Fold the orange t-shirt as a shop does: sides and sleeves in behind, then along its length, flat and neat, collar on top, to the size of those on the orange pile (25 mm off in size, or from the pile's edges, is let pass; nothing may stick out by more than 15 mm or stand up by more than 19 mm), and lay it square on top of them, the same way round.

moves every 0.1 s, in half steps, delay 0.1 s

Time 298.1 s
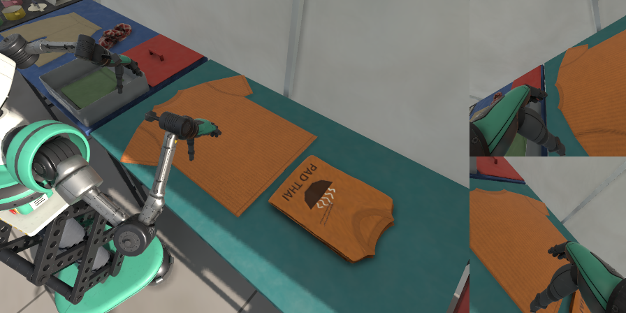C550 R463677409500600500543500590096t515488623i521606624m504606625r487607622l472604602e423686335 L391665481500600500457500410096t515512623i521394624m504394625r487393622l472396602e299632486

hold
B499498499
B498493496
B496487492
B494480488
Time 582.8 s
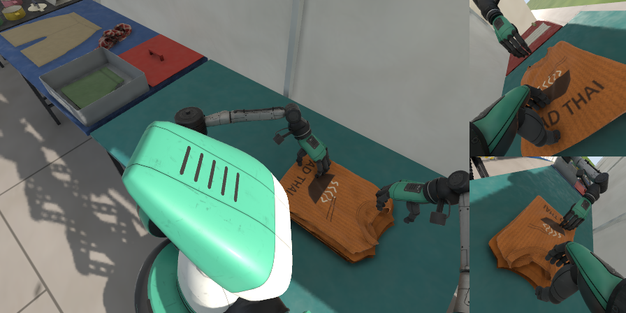C550 R605694353508599493425510565057t515511624i521583625m504583626r487584621l472586609e590652267 L557707403500600500424500566057t515490625i521418626m504417626r488417622l473414609e457664419

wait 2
L498500500
L498504500
L500506500
L500508500
L500508500
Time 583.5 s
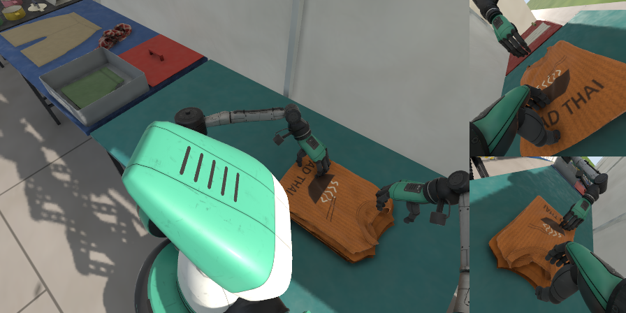C550 R605694353508599493425510565057t515511624i521583625m504583626r487584621l472586609e590652267 L557708403500600500424500566057t515490625i521418626m504417626r488417622l473414609e457664419

L500508500
L500508500
L500508498
L500508498
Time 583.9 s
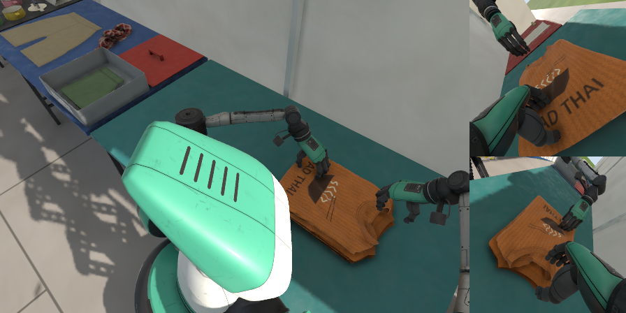C550 R605694353508599493425510565057t515511624i521583625m504583626r487584621l472586609e590652267 L557710403500600500424500565057t515490625i521418626m504418625r488417622l473414609e457665419

Lt500499500i500499500m500499500
hold
L498506500
hold
L500506500
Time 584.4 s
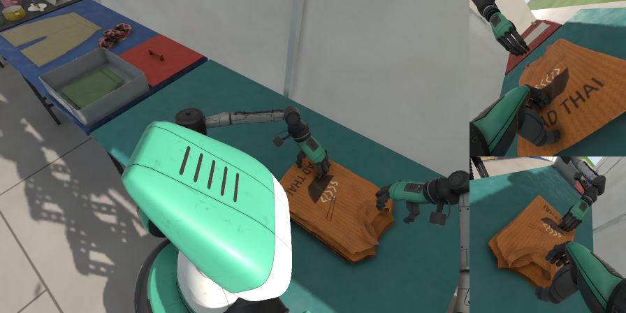C550 R605694353508599493425510565057t515511624i521583625m504583626r487584621l472586609e590652267 L557710403501600500424500565057t515489624i521418626m504418625r488417622l473414609e457665419

L500506500i500498499m500498500
hold
L500508500t499500500
hold
Li501499501m499498501
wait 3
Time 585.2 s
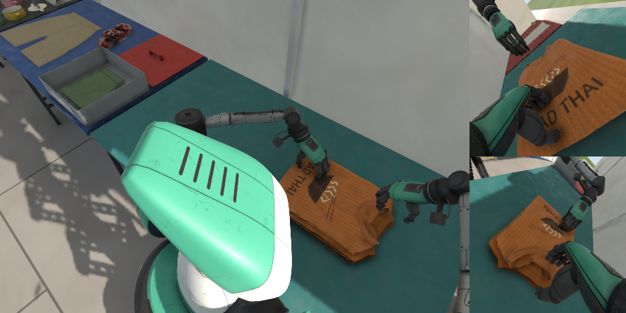C550 R605694352508599494425510565057t515511624i521583625m504583626r487584621l472586609e590652267 L557710403501600500424501565057t515489624i521418625m504417625r488417622l473414609e457665419

Li500498500m500498501
L500504500
L500496500
L500486500m500498501
L500476498
L500468498
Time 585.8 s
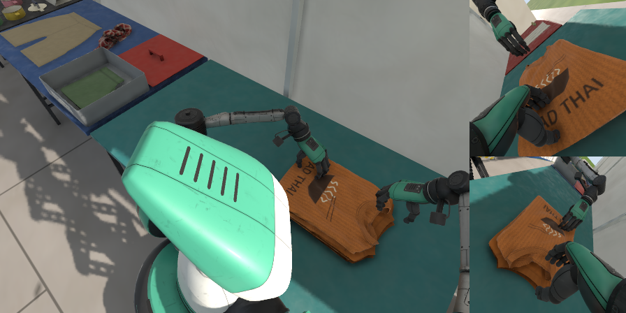C550 R605694353508599493425510565057t515511624i521583625m504583626r487584621l472586609e590652267 L557709403500600500424500565058t515489624i521416625m504416626r488417622l473414609e457665419

L500466500502500502500i500501500m500501500
L498466502m500501499
L493468505
L486468510t501500500
